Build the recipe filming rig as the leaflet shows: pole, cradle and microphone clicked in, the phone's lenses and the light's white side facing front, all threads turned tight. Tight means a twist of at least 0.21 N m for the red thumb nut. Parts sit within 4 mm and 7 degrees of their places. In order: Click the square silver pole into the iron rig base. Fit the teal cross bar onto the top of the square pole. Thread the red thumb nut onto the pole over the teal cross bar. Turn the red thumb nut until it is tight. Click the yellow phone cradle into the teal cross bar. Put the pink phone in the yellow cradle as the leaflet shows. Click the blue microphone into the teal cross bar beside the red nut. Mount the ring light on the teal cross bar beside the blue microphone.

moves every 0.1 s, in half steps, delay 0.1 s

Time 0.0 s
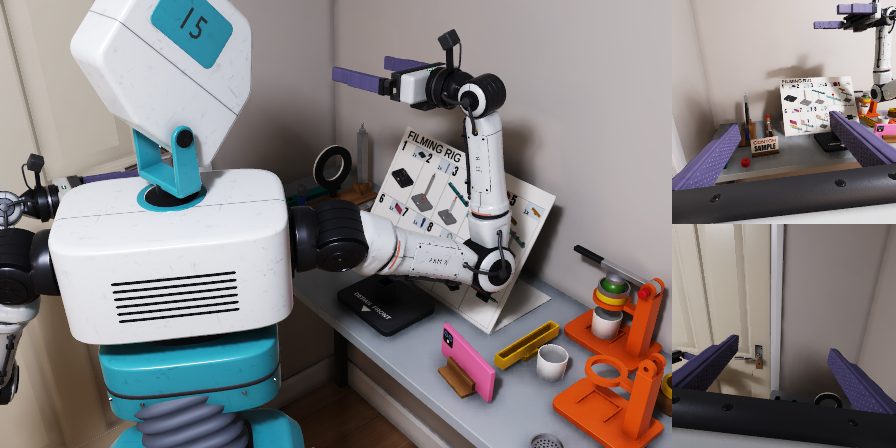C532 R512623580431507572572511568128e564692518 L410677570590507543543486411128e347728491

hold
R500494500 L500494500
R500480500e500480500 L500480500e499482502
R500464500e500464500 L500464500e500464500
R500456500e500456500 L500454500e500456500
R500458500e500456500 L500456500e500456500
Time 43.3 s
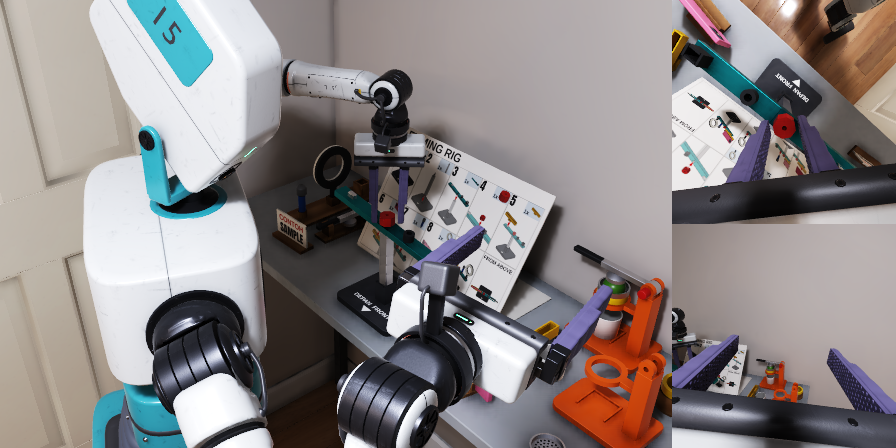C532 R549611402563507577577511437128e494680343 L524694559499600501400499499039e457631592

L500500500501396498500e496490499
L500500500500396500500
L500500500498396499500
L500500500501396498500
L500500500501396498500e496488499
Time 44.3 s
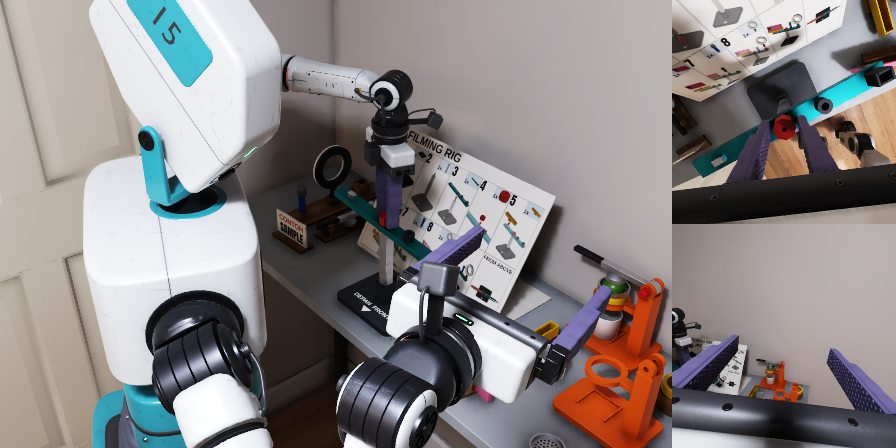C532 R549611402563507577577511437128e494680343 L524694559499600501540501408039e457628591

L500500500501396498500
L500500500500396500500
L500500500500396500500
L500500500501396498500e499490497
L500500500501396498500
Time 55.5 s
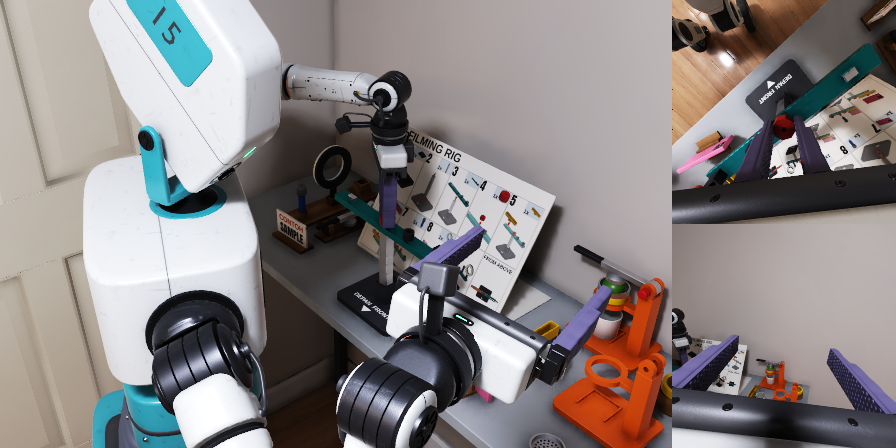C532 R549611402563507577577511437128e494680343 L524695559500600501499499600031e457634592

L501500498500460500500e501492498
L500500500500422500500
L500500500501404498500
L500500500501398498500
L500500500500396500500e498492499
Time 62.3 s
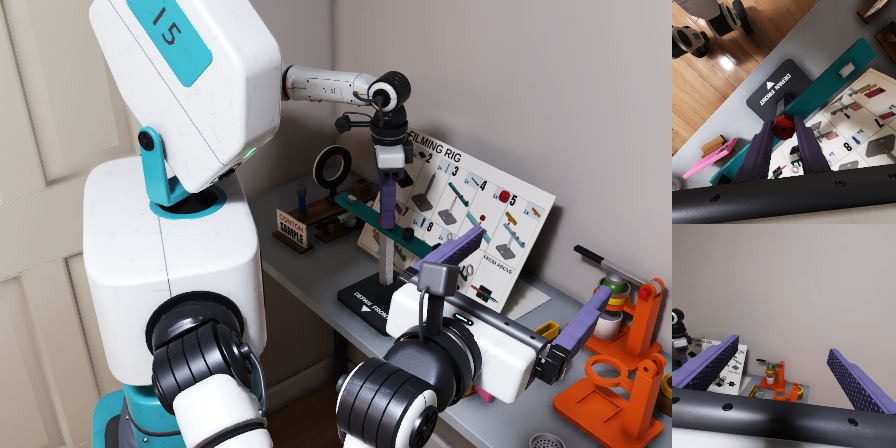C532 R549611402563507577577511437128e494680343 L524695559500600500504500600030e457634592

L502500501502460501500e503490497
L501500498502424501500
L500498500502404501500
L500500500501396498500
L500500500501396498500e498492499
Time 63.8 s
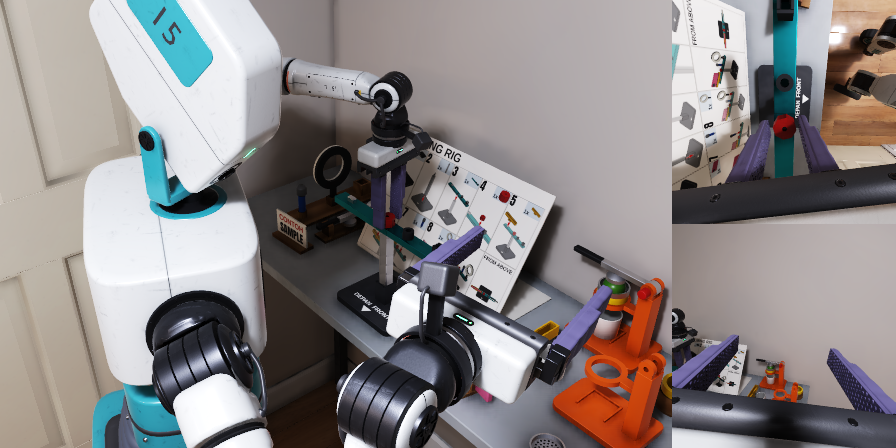C532 R549611402563507577577511437128e494680343 L524695559500600501446501416040e457630591

L500500500501396498500
L500500500500394500500e501492498
L500500500500394500500
L500500500501396498500
L500500500501396498500
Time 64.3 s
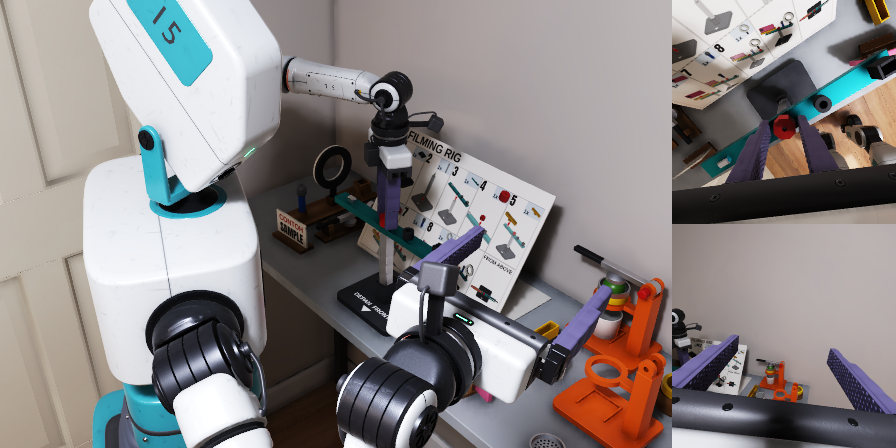C532 R549611402563507577577511437128e494680343 L524695559499600501540501408040e457629591

L500500500501396498500e499490497
L500500500501396498500
L500500500500396500500
L500500500498394499500e499490497
L500500500501394498500
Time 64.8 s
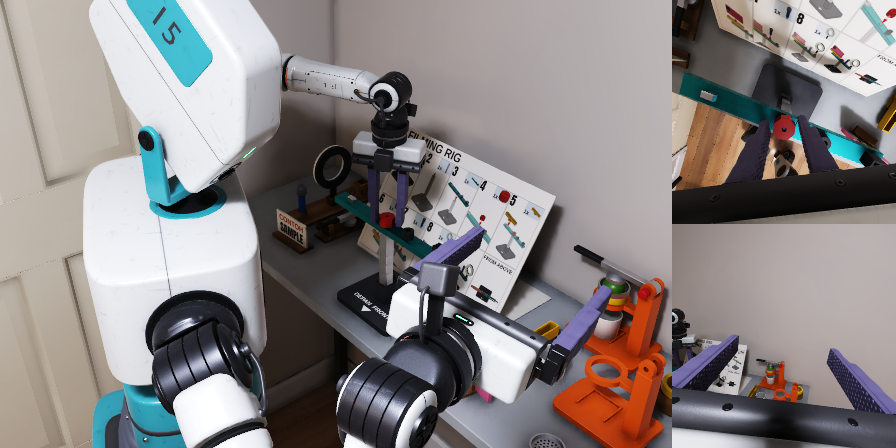C532 R549611402563507577577511437128e494680343 L524695559499600501599501483040e457626591

L500498500501396498500
L500500500500400500484
L500500500500414500500
L500500500500432500500
L500500500500462500500e499492497
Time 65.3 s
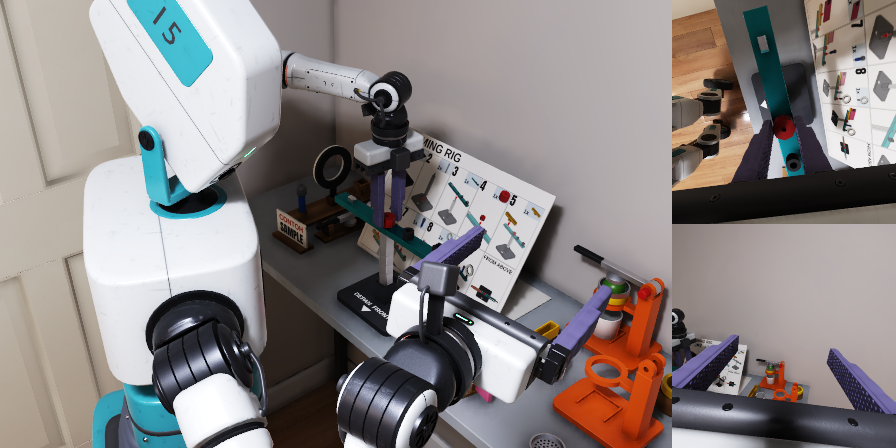C532 R549611402563507577577511437128e494680343 L524695559500600501581500558031e456625590

hold
L502500501500498500500
hold
L502500501500500500490
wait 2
L502500501500526500500
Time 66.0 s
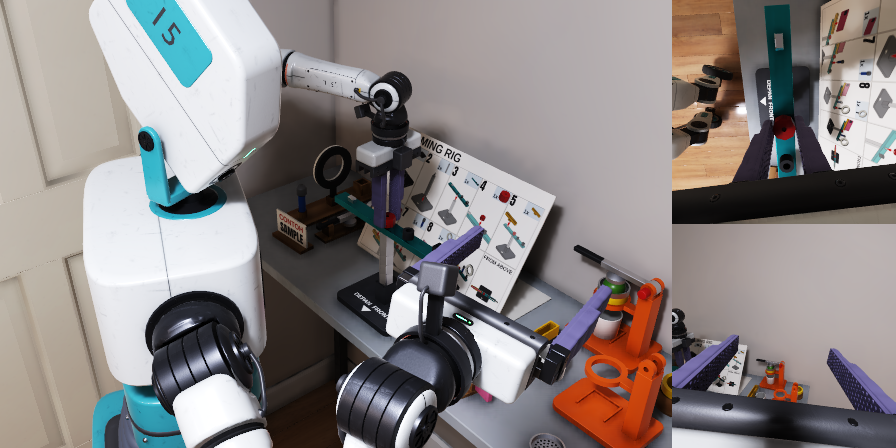C532 R549611402563507577577511437128e494680343 L524695559499600501574500567031e456624590

L502500501500554500500
L502500501500578500500
L502500501500594500500
L500500500500602500500e502504501
L500500500499602502500
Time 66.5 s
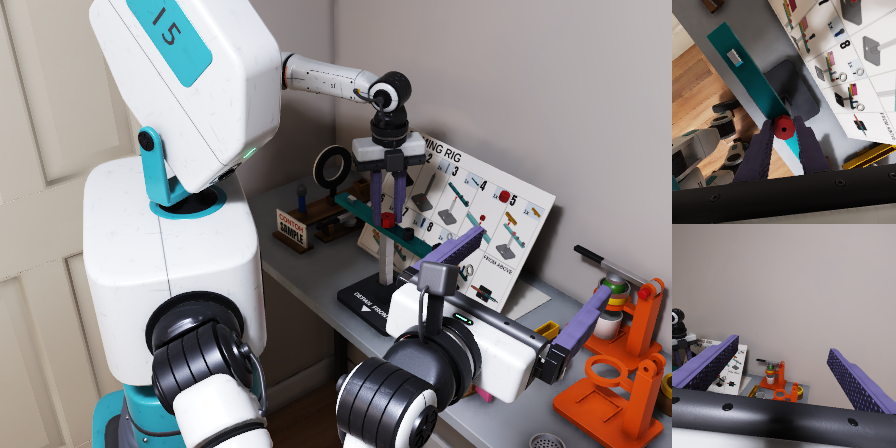C532 R549611402563507577577511437128e494680343 L524695559500600501599500510031e456626591

L500500500499600502500
L500500500501600503500
L500500500501602503500
L500500500501602503500e503500499
L500500500501600503500
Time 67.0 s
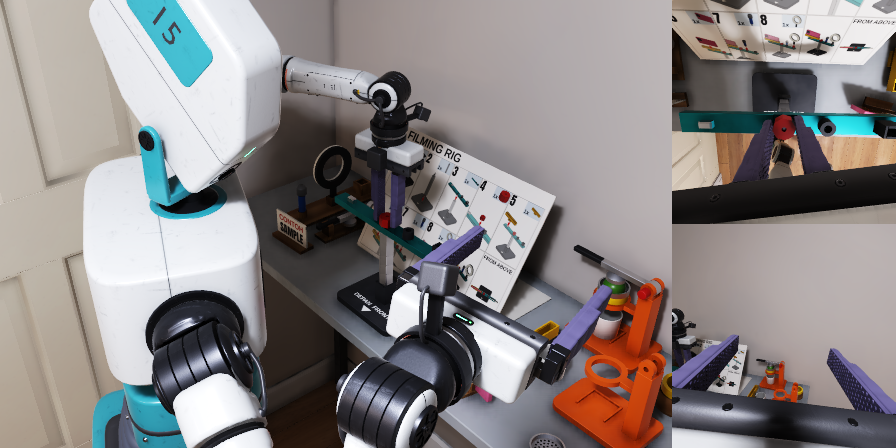C532 R549611402563507577577511437128e494680343 L524695559500600501566500425031e456628591

L499500502501600503500
L499500502501600503500
L499500502501602503500
L499500502502602501500e504502499
L499500502502598501500
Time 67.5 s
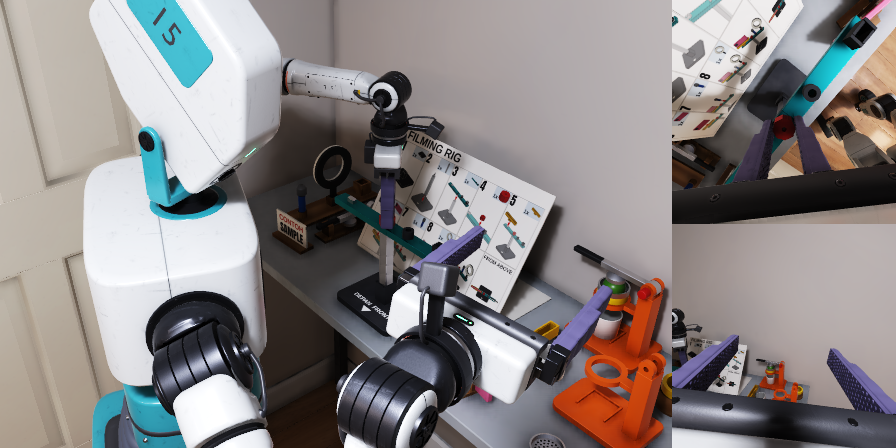C532 R549611402563507577577511437128e494680342 L524695559500600500477500403031e457630592

L499500502502584501500
L499500502502564501500
L499500502502536501500
hold
hold
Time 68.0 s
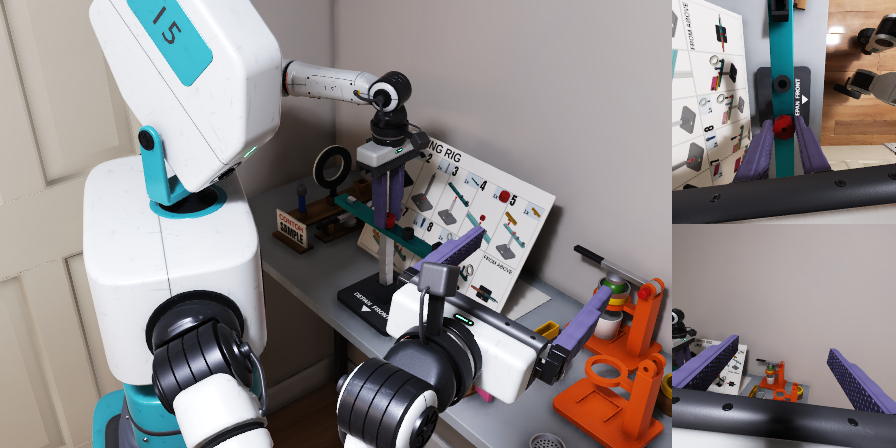C532 R549611402563507577577511437128e494680343 L524695559500600500427500431031e457631592

L499500502502516501500
L499500502502536501500e501494498
L499500502502552501500
L499500502502562501500
L499500502502566501500
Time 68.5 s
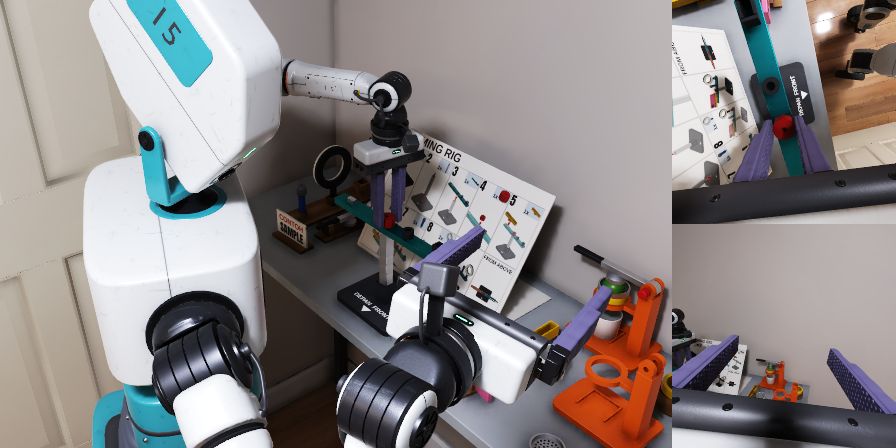C532 R549611402563507577577511437128e494680343 L524695559500600500410500456031e457631592

L501500503502566501500
L501500503502568501500
L501500503502566501500
L501500503502550501500e503498499
L501500503502532501500
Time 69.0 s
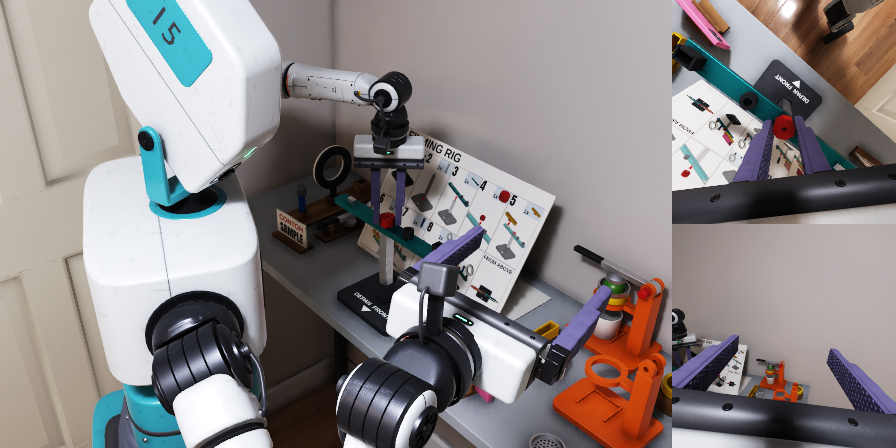C532 R549611402563507577577511437128e494680343 L524695559499600500401499515031e457633592

L500500500500494500500
hold
hold
L500500500500496500500
hold
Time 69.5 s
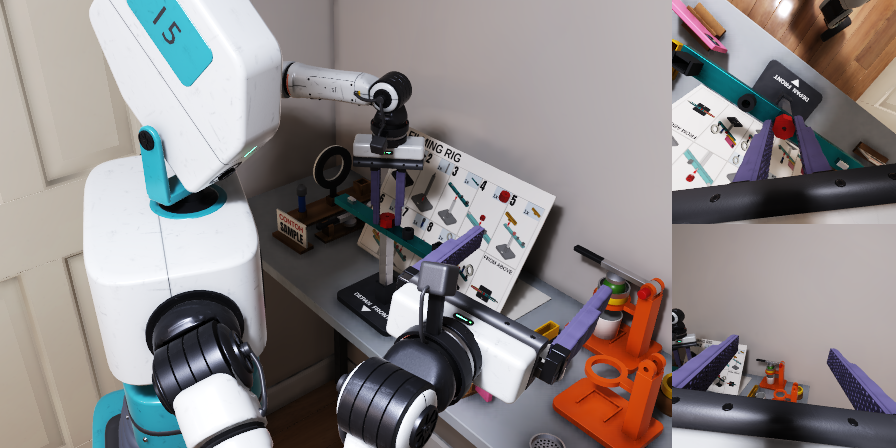C532 R549611402563507577577511437128e494680343 L524695559500600500401500516030e457632592

L500500500500500500500
L500500500500512500500
L500500500500520500500
L500500500500518500500
hold
hold
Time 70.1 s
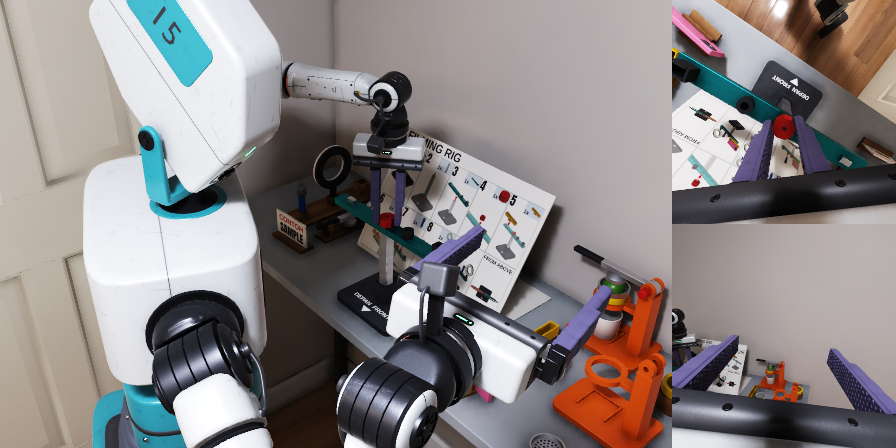C532 R549611402563507577577511437128e494680343 L524695559500600500403500523030e457633592

L500500500500504500522
hold
hold
hold
L500498500
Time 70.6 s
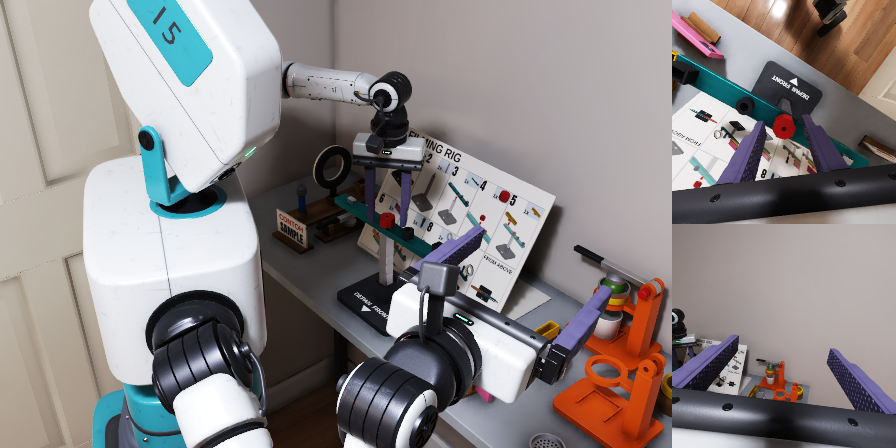C532 R549611402563507577577511437128e494680343 L524695559500600500403500525052e457633592

L500484500
L501468498500498500500
L504460495497494501500
L508456488496488501500
L525450468491474501500
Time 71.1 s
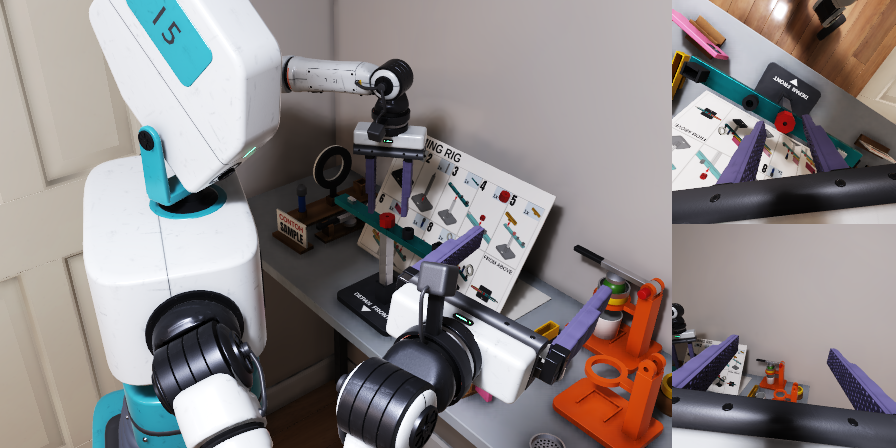C532 R549611402563507577577511437128e494680343 L525687558499600498402500521052e458630591

L539444450487462502482
L555450436483452501500
L563458430479444500500
L566470433476442496500
L567480438475442492500e520490483
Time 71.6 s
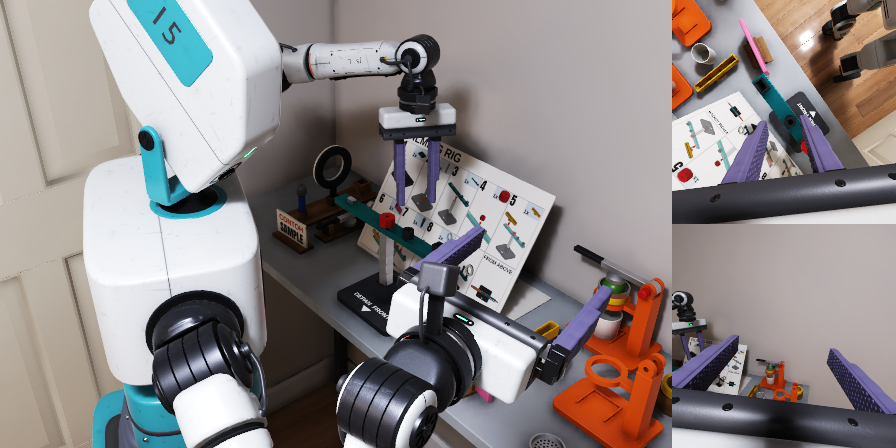C532 R549611402563507577577511437128e494680343 L540674541503598482403499475034e470625583

L567488442478442489500
L568494446479442487500
L567506450480442485500
L567514456482442484500
L565524462487442483500
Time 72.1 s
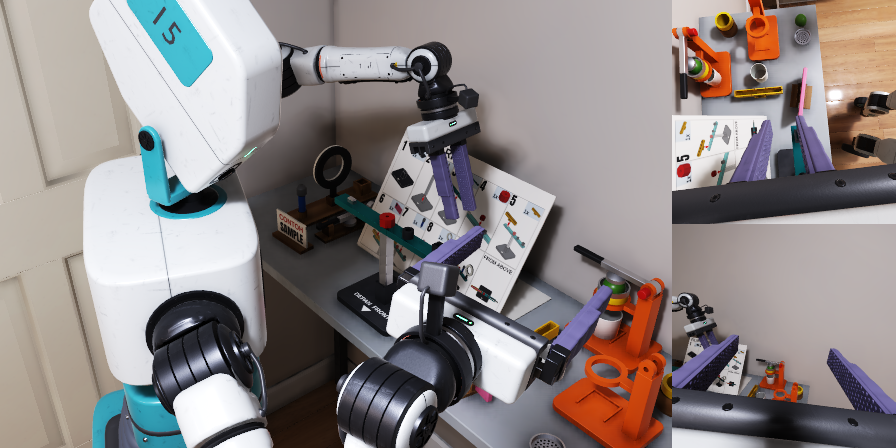C532 R549611402563507577577511437128e494680343 L556674528525593472427499432034e473624581

L563534468488440484500
L559544473490440484500
L554552477495440484500
L550558483497438484500e535490465
L547564486498438487500
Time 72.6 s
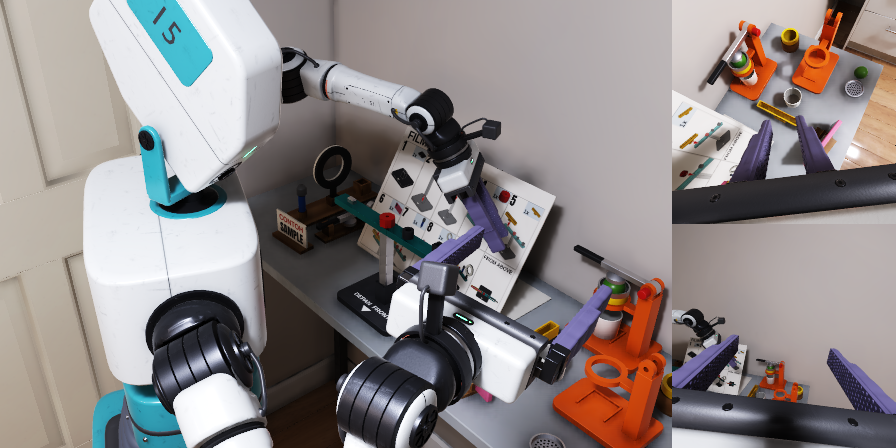C532 R549611402563507577577511437128e494680343 L572685520550585487474500403034e479625577

L541570490498438487500
L538576493500438487500
L535584497502436488500
L532590498504438487500
L529592501506444487500
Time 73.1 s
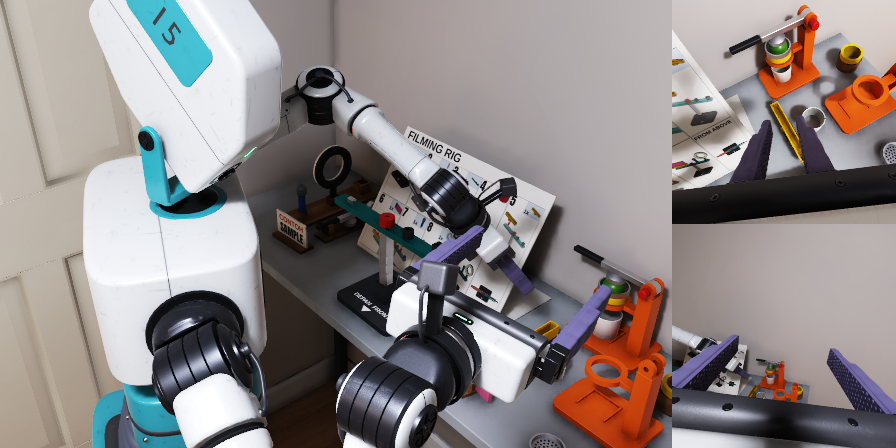C532 R549611402563507577577511437128e494680343 L583706518558579519532500405034e494629560

L522588503506454489500
L515570505505468491500e529552436
L510552508502480494500e515534459
L508538509501490498500e506526481
L504530506
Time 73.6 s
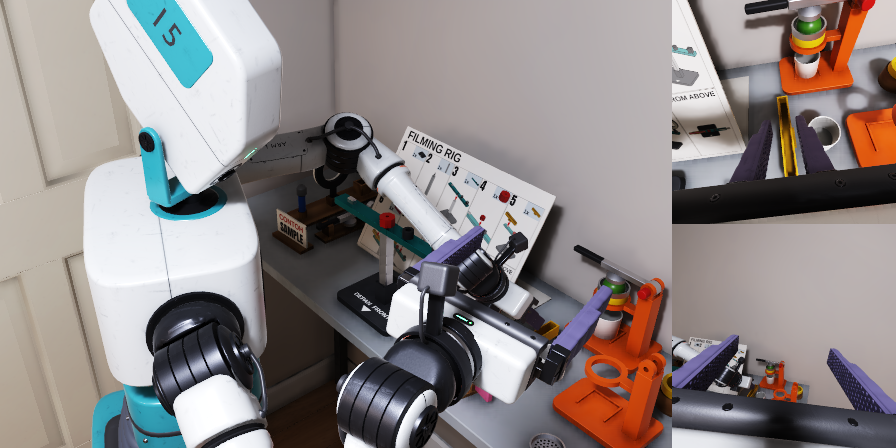C532 R549611402563507577577511437128e494680342 L588725518554573541560500420034e504643541

L503516503
hold
hold
L499502502
L501514503
L501528503
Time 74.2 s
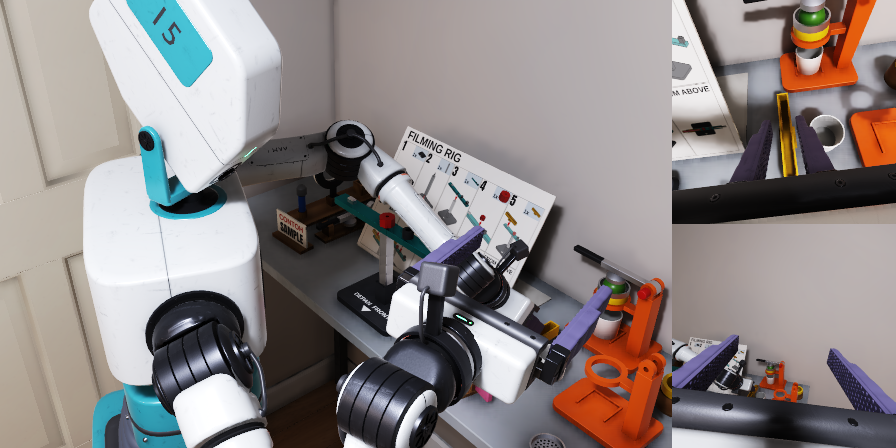C532 R549611402563507577577511437128e494680343 L589728519554573541560500420034e505647540

L503542503500502500500
L509548505501502498500
L509542505
L505528504
L503514503
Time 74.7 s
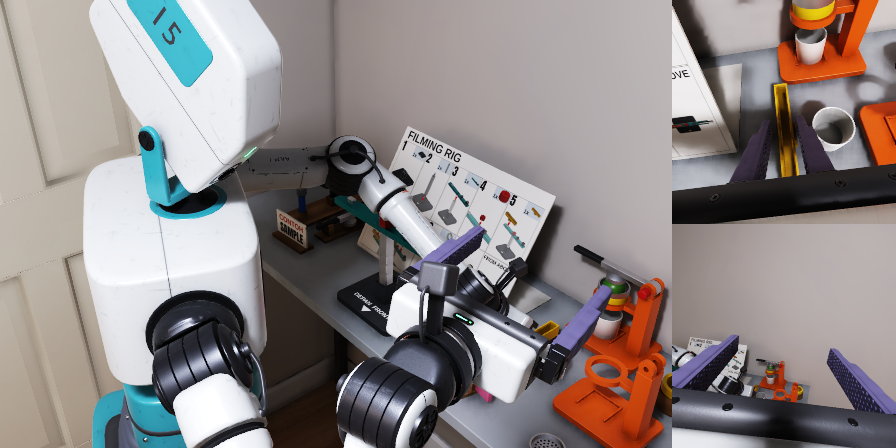C532 R549611402563507577577511437128e494680343 L590739520555573541560500420034e505653538

hold
L500500500
L500500500500500500466
hold
L500500500
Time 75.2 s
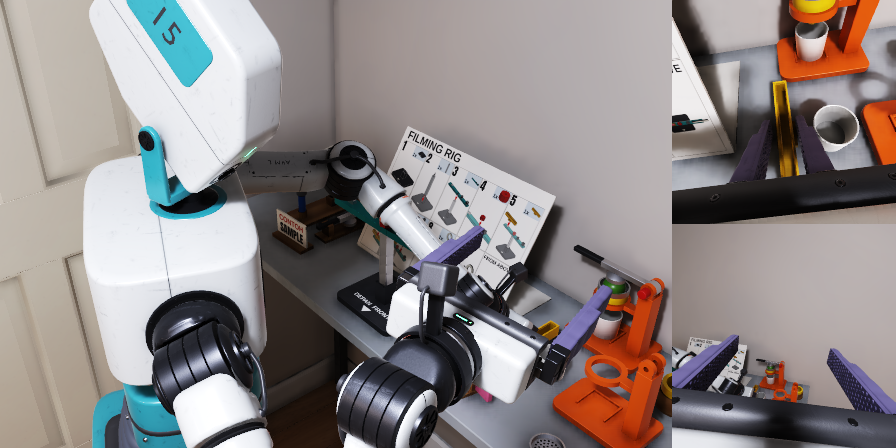C532 R549611402563507577577511437128e494680343 L591740521555573541560500420032e505655538

hold
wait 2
L500486500
L500468500500504500500
L502444501499510502500
L501424503499516502500
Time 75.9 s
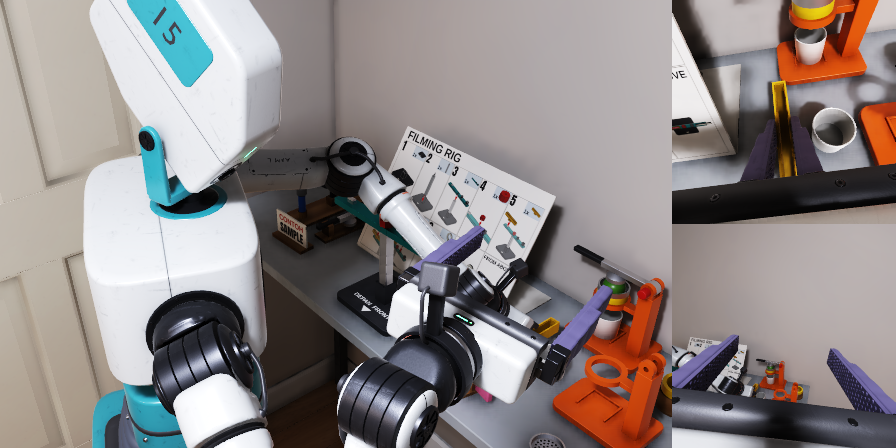C532 R549611402563507577577511437128e494680343 L591737520556573540559500419020e505652539

L499404508499526504500e479424558
L493392515495534509500e466414573
L482388524493542515500
L469392530494546519500
L455402540495550522500
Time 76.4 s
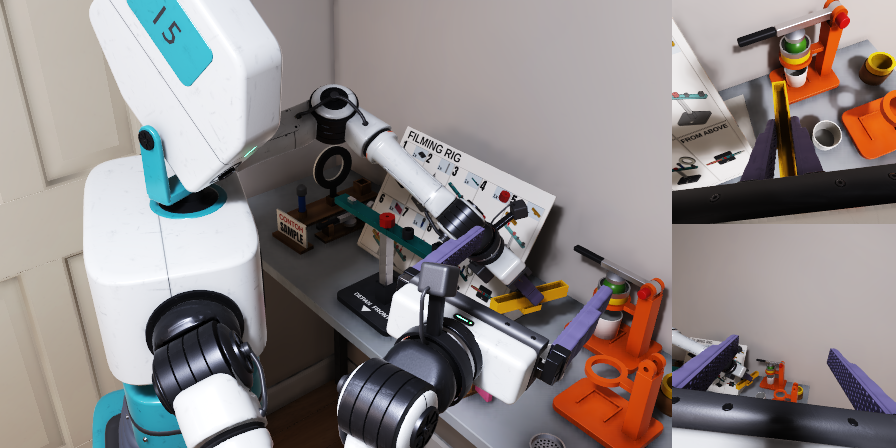C532 R549611402563507578577511437128e494680343 L589711524559578522535500406020e497633557

L442412549495554522500
L429424557499556516500
L420434560499556510500
L414446563500556500500
L412454564497556491500
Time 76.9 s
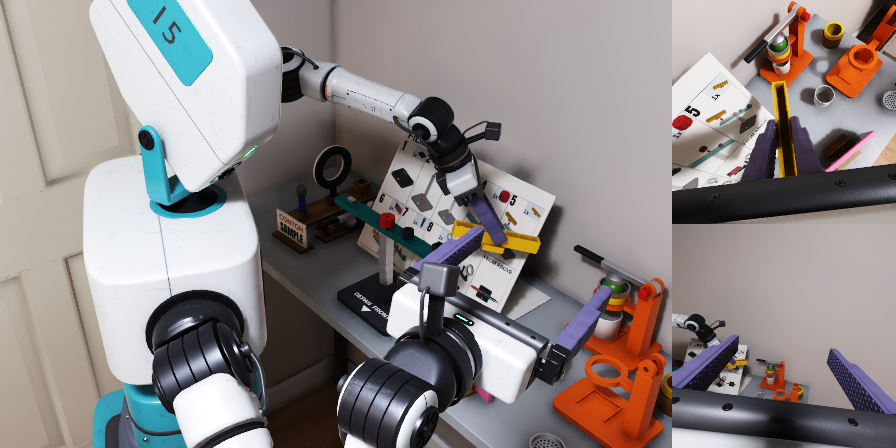C532 R549611402563507578577511437128e494680343 L570687539550586490481500402020e468626585

L409462565492556485500
L406466564491554482500
L401474565490550484500
L399478564489546488500
L401486565490540492500
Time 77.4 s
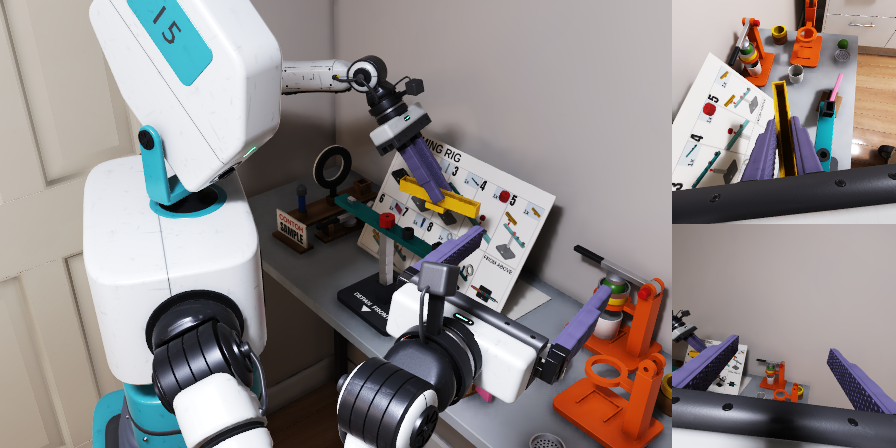C532 R549611402563507578577511437128e494680343 L544677556550577460437500423020e436639598

L404490561493534496500
L418496553496526499500
L431500545500516500500
L432508547
L428512548
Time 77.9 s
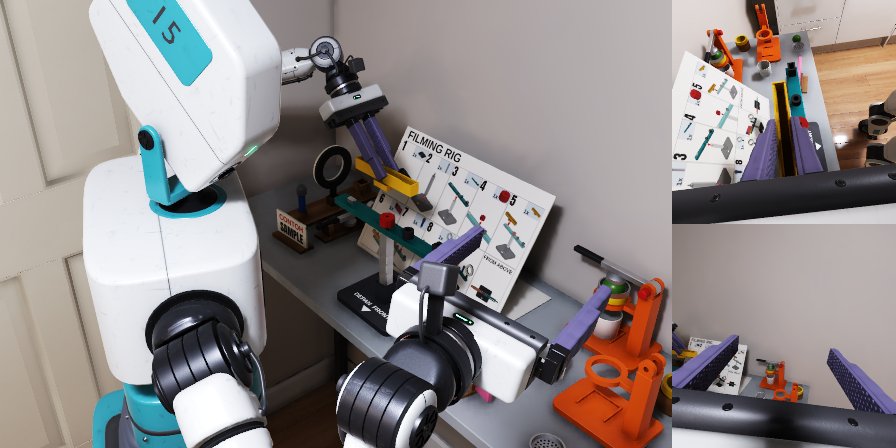C532 R549611402563507578577511437128e494680343 L524675569542573446421500439020e423643598

L436522542
L452532533
L475536519
L491532508
L497520501
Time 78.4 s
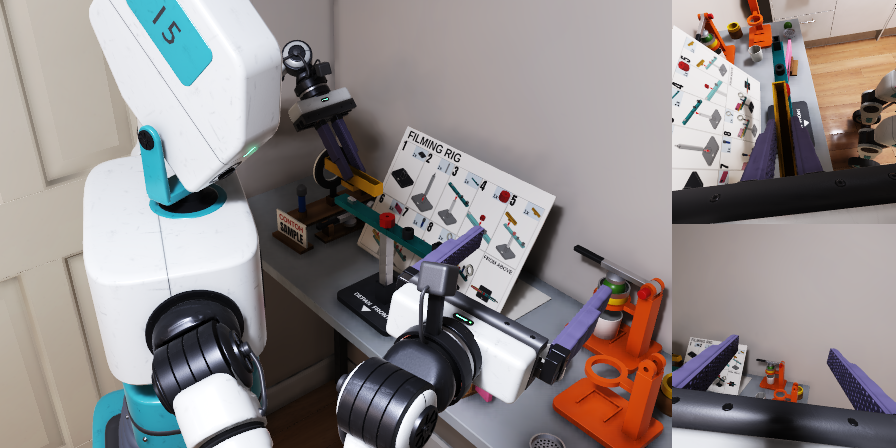C532 R549611402563507578577511437128e494680343 L509682579541573445420500440020e410647596

L500506500
hold
hold
L501506498
L501514498501502498500
L500518500
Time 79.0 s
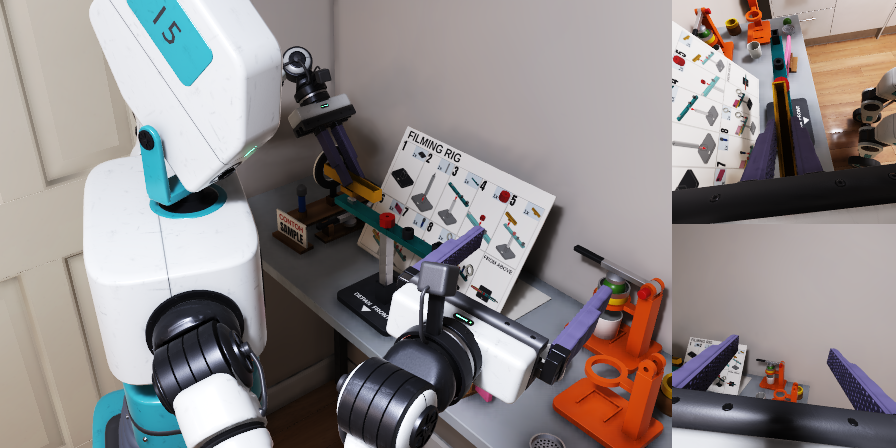C532 R549611402563507577577511437128e494680343 L509684579541573446420500440020e410647596

L500516500
L500516500
L500518500
L500518500
L500518500
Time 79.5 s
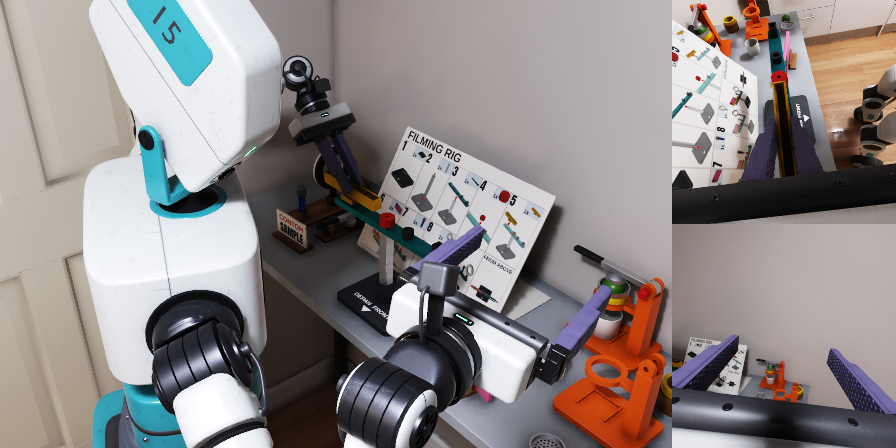C532 R549611402563507577577511437128e494680343 L509689579541573445420501440020e409648596

L500522500
L500528500
L500530500
hold
hold
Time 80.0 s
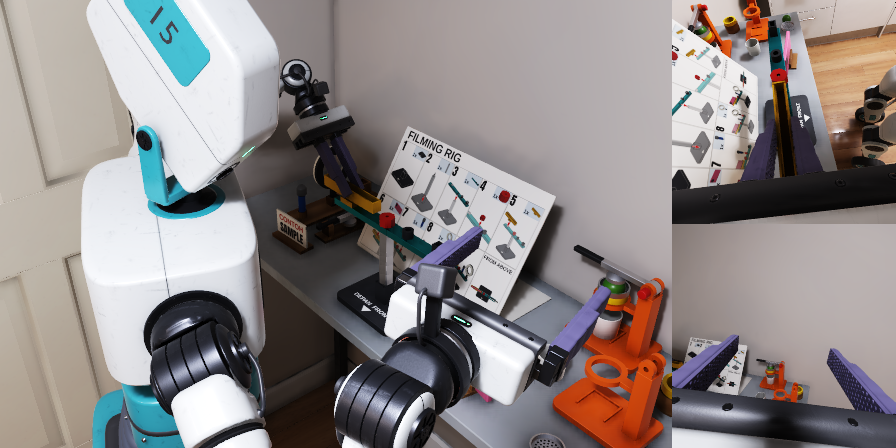C532 R548611401563507578577511437128e494680343 L509690579542572445420501440020e409647596

L500516500
L500506500500500500500
L500500500
L501496498
L500494500
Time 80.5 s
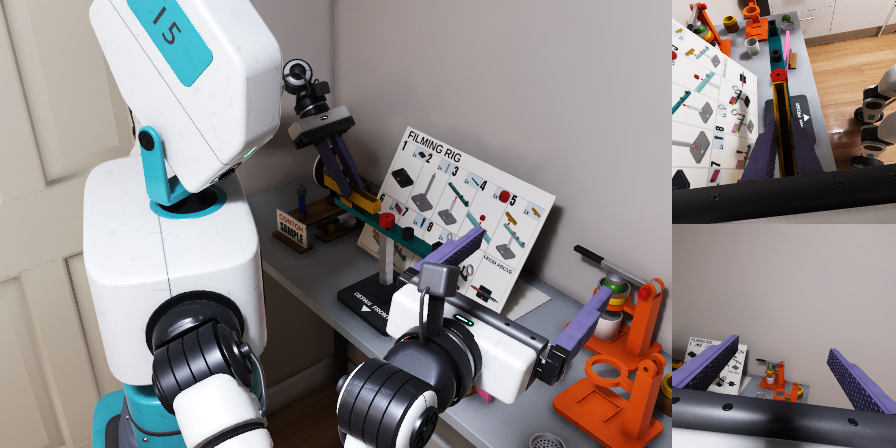C532 R549611402563507577577511437128e494680343 L509690579542572445420501440020e409648596

hold
hold
L500500500500500500500
hold
hold
hold
L498500499500500500522
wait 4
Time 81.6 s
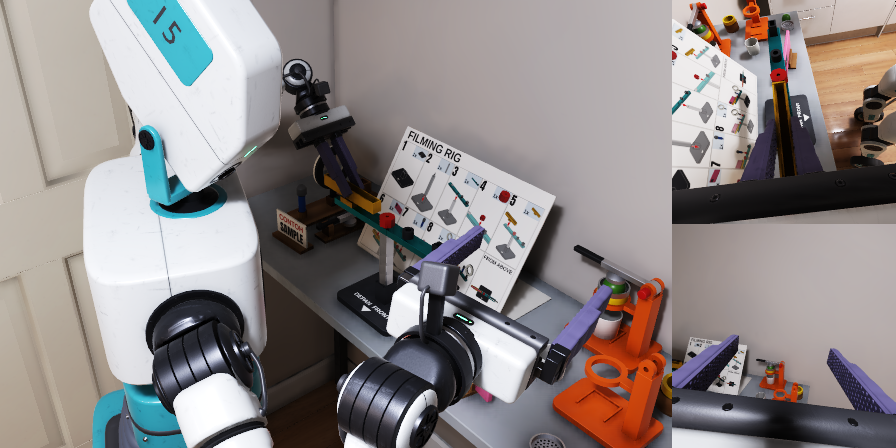C532 R549611402563507577577511437128e494680343 L509690579542572445420501440033e409648596

L500500500
hold
L499486504
L496468505499500497500
L496454505
L497450501500500500500
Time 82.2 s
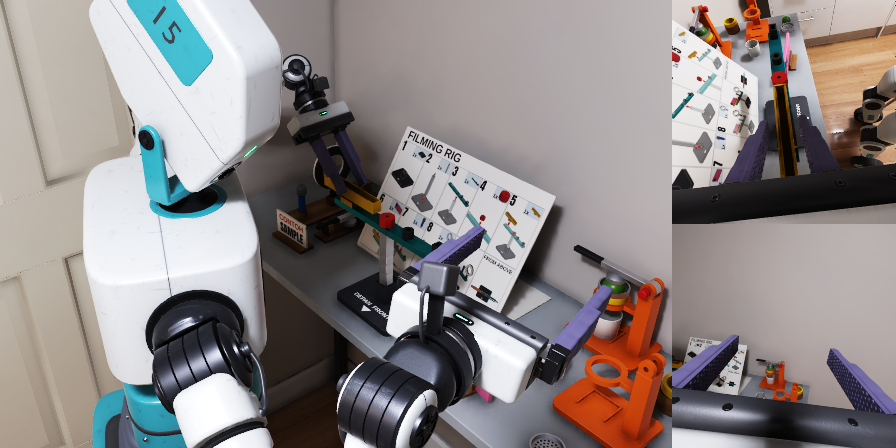C532 R549611402563507577577511437128e494680343 L509687580542572445420501440042e409647596

L507450479501502503500
L517452453503504503496
L529458423505504504500
L540466404505504504500
L545476393505506504500
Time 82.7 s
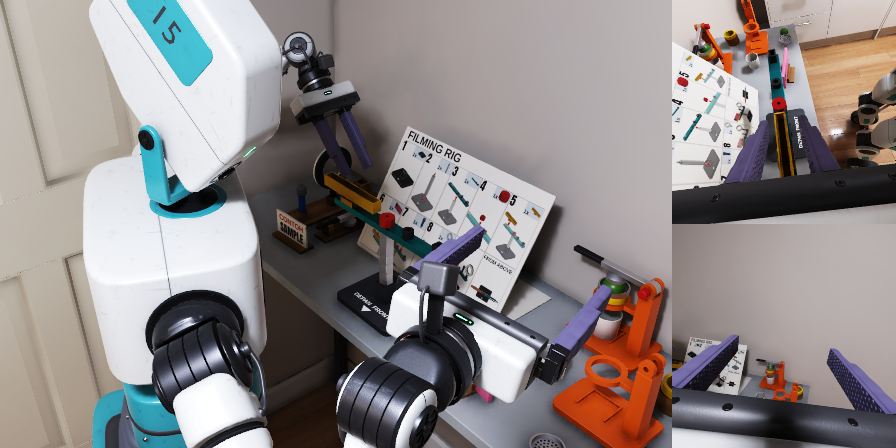C532 R549611402563507577577511437128e494680343 L512673571540574446419501442042e414646597

L548484391505508504500
L550496390506510506500e585474503
L554506393508510507500e594468497
L557518396511508506500e603468487
L557530401513508506500e608472478
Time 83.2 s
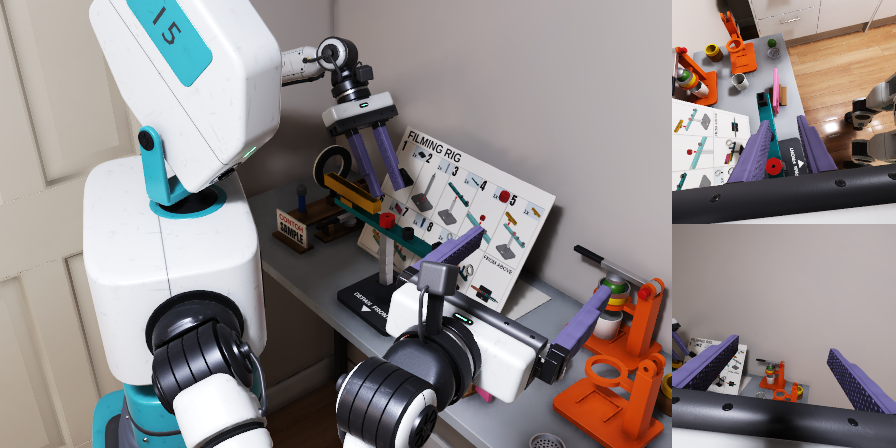C532 R549611402563507577577511437128e494680343 L527671538530581449414500449038e442637597

L560542406513508506500e611478469
L562552413512508508500e612484459
L564562420513508506500e609490449
L565568424513506506500e600498444
L563574428510504503500e591506441
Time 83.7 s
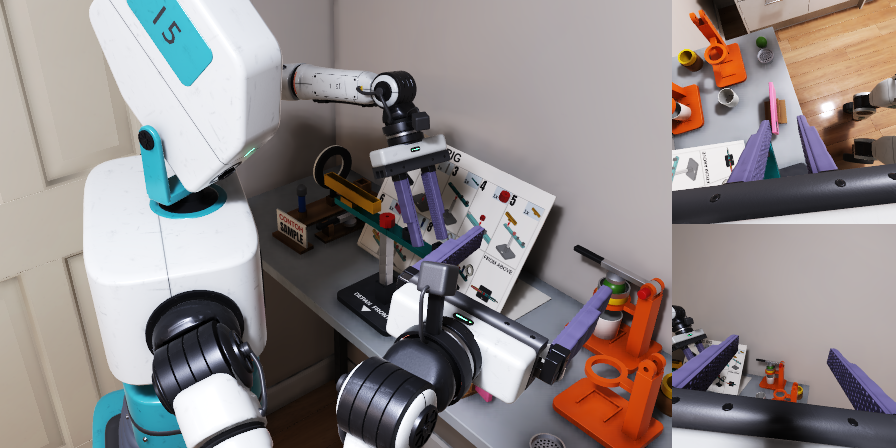C532 R549611402563507577577511437128e494680343 L541683516521588457410500456038e466633588

L561578434508504502500
L558580439
L556582443
L546580454
L534574467
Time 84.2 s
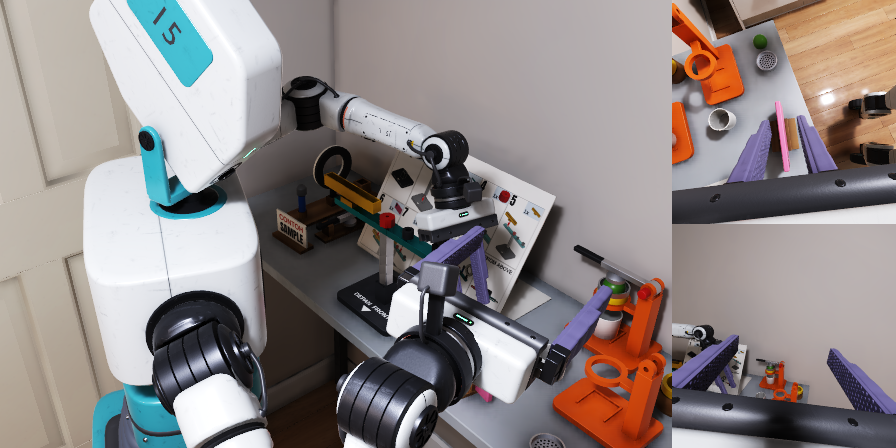C532 R549611402563507577577511437128e494680343 L557703497517591462409499458038e488638571

L518560483
L508544494
L503524499
hold
hold
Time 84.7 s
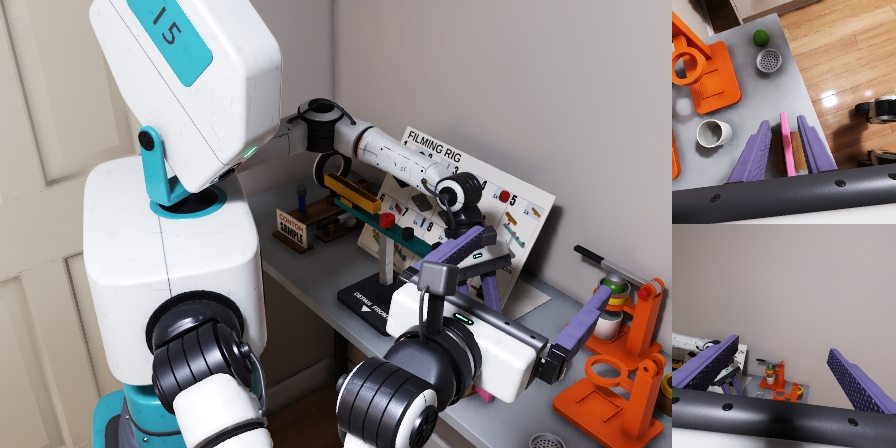C532 R549611402563507577577511437128e494680343 L562717492517591461409500458038e493646566

hold
L502510501
L502524501
L503540499
L503548497
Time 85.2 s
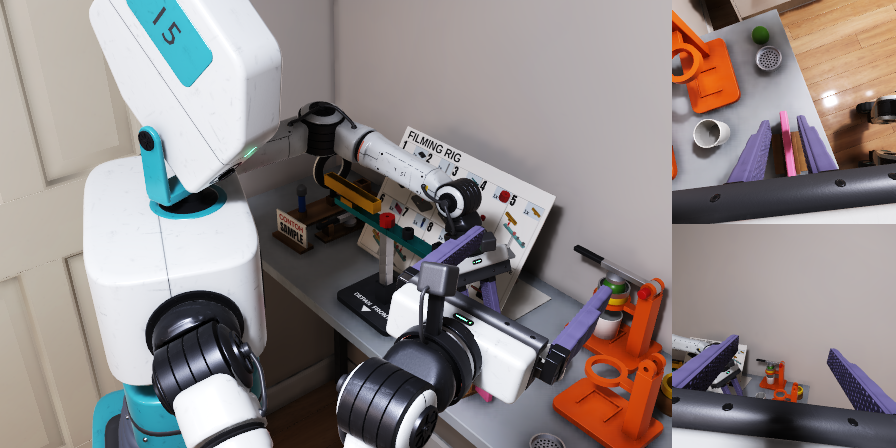C532 R549611402563507577577511437128e494680343 L562722492518591461409500458038e493648565

L504550495
L504544495
L503534497
L501524498
L501512498
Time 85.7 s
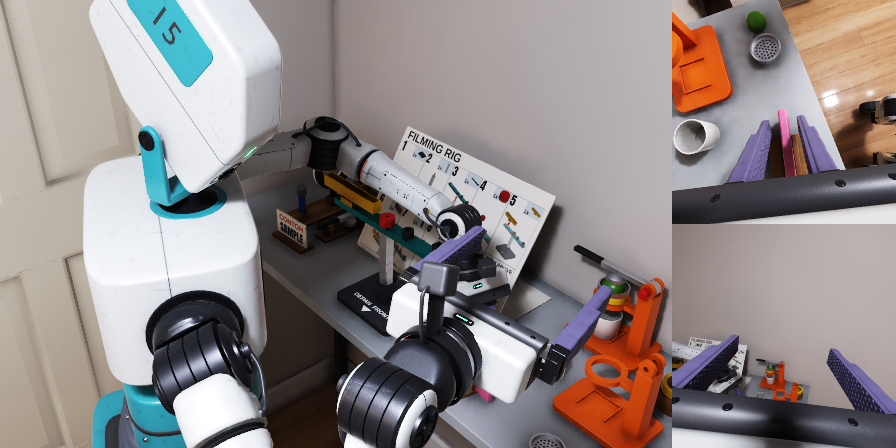C532 R549611402563507577577511437128e494680343 L563733491518591461409500458038e495654563

hold
L500500500
L500500500500500500462
hold
hold
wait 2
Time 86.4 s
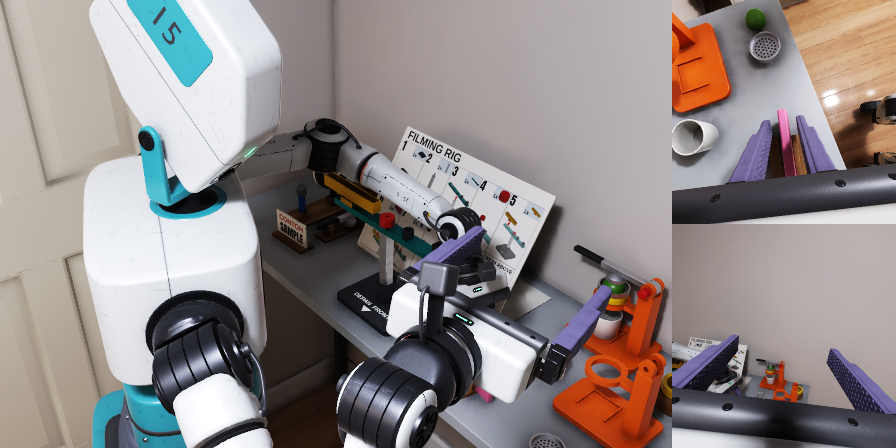C532 R549611402563507577577511437128e494680343 L563734491518591461409500458025e495654563

hold
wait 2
L500484500
L498464499
L495446496
L488434492502498501500e498456508
